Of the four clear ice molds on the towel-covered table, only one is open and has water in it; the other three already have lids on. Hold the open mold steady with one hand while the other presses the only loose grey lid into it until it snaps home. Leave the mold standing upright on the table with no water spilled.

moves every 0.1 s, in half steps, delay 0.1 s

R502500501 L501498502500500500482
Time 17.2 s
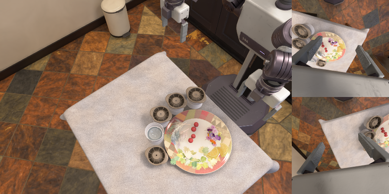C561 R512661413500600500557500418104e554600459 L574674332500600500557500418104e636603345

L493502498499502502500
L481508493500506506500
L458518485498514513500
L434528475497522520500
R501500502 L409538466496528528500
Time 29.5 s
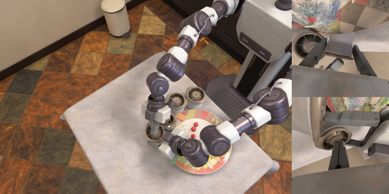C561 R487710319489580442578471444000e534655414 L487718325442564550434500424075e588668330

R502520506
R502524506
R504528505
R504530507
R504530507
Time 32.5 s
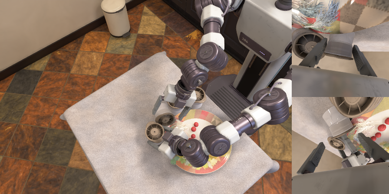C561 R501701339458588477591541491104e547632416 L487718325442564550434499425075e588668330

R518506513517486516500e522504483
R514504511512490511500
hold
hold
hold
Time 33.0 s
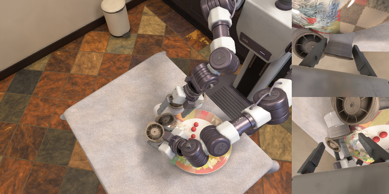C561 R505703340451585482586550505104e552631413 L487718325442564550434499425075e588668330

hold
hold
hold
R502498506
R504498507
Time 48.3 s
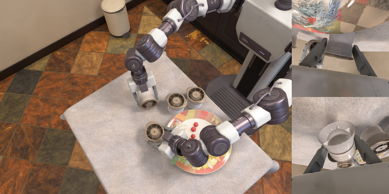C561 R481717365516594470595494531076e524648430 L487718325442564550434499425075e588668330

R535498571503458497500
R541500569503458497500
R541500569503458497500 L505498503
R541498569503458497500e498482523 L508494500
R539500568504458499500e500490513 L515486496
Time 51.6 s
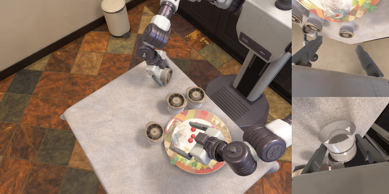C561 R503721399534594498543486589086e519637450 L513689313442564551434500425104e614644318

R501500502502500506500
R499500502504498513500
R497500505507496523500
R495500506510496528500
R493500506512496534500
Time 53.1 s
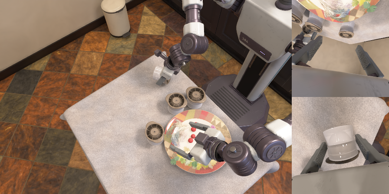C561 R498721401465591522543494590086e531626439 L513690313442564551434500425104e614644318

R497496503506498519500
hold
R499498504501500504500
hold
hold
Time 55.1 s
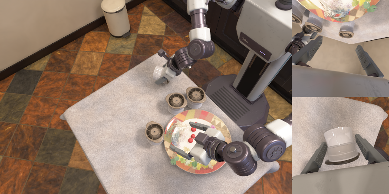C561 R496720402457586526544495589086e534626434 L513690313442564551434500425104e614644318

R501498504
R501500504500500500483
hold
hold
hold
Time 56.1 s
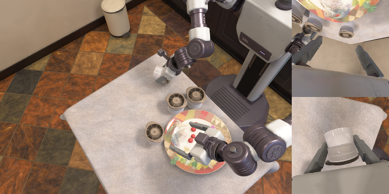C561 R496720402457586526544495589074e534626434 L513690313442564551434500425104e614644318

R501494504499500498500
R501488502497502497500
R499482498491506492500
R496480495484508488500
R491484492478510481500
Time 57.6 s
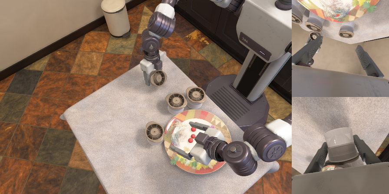C561 R487715391503598481570512571074e517634459 L513689313442564551434500425104e614644318

R491498463470516475500
R494500458470516475500
R495502454470516475500
R496502451470516475500
R496502451470514475500
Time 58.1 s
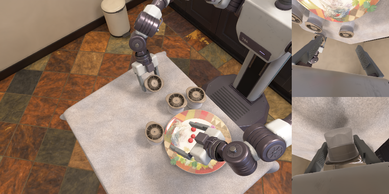C561 R485715381517589458580512559074e512643463 L513689313442564551434500425104e614644318

R496500451470514475500
R496500451469516474500
R496500451469516474500
R495500454470516475500
R495498456470514477500
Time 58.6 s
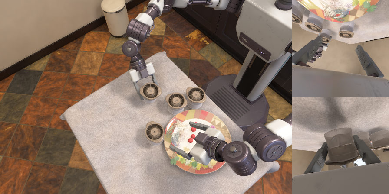C561 R484716369528571435589506546074e507658465 L513689313442564551434500425104e614644318

R496498457472514477500
R497496468478510481500
R498496480486508487500
R499496490
R501498498498502499500
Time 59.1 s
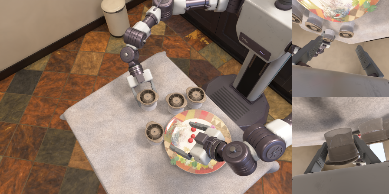C561 R482716360531553421593500536074e505671467 L513689313442564551434500425104e614644318

hold
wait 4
R504496501
hold
R504496501
hold
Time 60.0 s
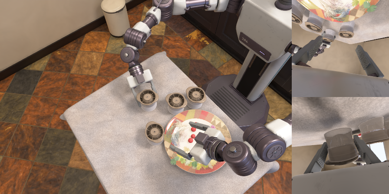C561 R482715360531553421593500536074e505671467 L513689313442564551434500425104e614644318

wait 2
R505500496
R507502490
R512504478500502500500
R514504471500504500500
R517504466502504499500
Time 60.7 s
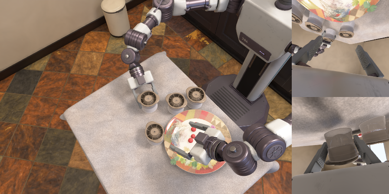C561 R483716358531553421593500536074e505672465 L513689313442564551434500425104e614644318

R518506463502504499500
R518506463502504501500
R515508466501504502500
R513506473500504500500
R511508482
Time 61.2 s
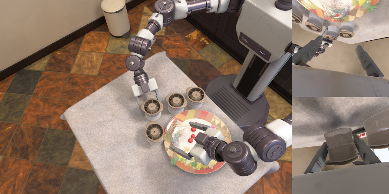C561 R487718348528555421594500533074e506673458 L513689313442564551434500425104e614644318

R508508491
R504510499
R502508501
R503506503
hold
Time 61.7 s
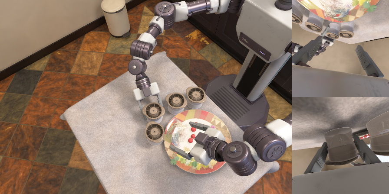C561 R488721345527554421595499532074e506675456 L513689313442564551434500425104e614644318

hold
hold
R501500502500500500512
hold
hold
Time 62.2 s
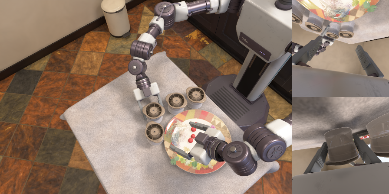C561 R488721346527554421595499532081e506676456 L513689313442564551434500425104e614644318

hold
hold
hold
R503496503
R500494508
R498490515
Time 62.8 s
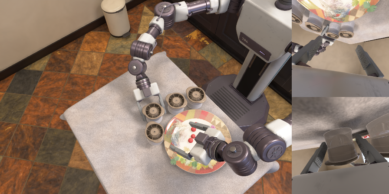C561 R488721346527554421595499532086e506675457 L513689313442564551434500425104e614644318

R493486527e496488516
R490480538500500500518
R487472550
R483466557
R481458564
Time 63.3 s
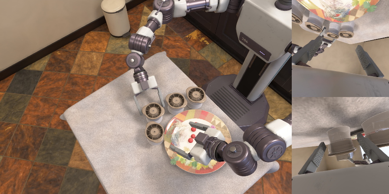C561 R485717354527555421595499532100e505673463 L513689313442564551434500425104e614644318

R479448564
R481442564
R483440557
R490452543
R494468529
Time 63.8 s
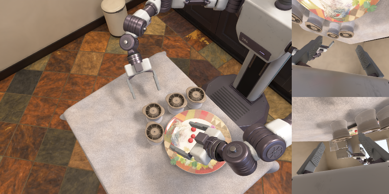C561 R480704368527554420595499531104e505666475 L513689313442564551434500425104e614644318

R498484515
hold
hold
hold
hold
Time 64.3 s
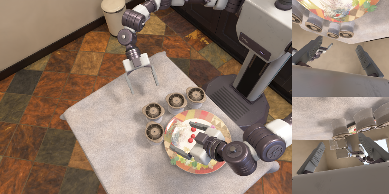C561 R479701371527554421595499532104e505663477 L513689313442564551434500425104e614644318

hold
hold
hold
hold
hold
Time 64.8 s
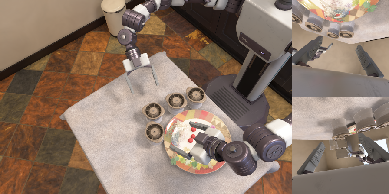C561 R479701371527554421595499532104e505663477 L513689313442564551434500425104e614644318

done
